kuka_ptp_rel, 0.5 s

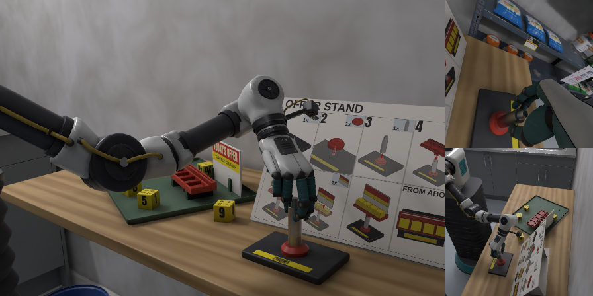R joints 45 20 59 -23 -111 95, 497 -504 100, 0 1 -100, -46 -89 0, 25, tips 13 26 124, 24 66 126, 6 66 125, -10 43 56, -22 42 51. Torso joints 389. Base. Camera -182 -928 424, 73 64 -25, 65 -76 -4

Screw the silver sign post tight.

PTP_REL {A1 -18.71, A2 11.38, A3 27.75, A4 24.07, A5 18.35, A6 -39.12}
GRIP(27.6)
SET_thumb({thumb_x 1.0, thumb_y -0.1, thumb_z 0.0})
SET_index({index_x 0.0, index_y 1.9, index_z 0.0})
SET_middle({middle_x 0.0, middle_y 1.1, middle_z 0.1})
SET_ring({ring_x -0.1, ring_y -1.7, ring_z 7.3})
SET_little({little_x -0.5, little_y -1.4, little_z 5.8})
